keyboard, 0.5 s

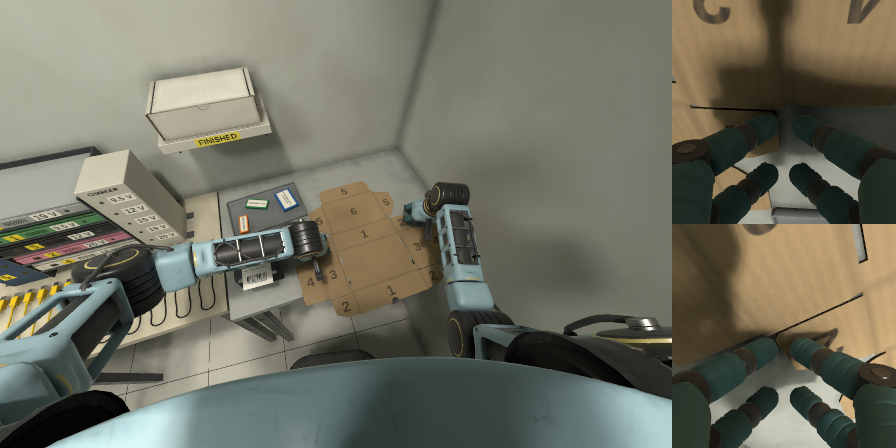R 256 652 438, -6 94 35, -99 -10 11, 7, tips 19 -12 131, 19 12 131, -19 12 131, -19 -12 131. L -68 652 324, -2 93 36, -95 9 -29, 8, tips 18 12 131, 19 -12 131, -19 -11 131, -19 12 131. Base. Head -7 57. Camera 1479, 0 84 54, 100 0 0

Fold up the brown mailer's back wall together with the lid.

R> a12 r28 s4 L> d13 r27 w5
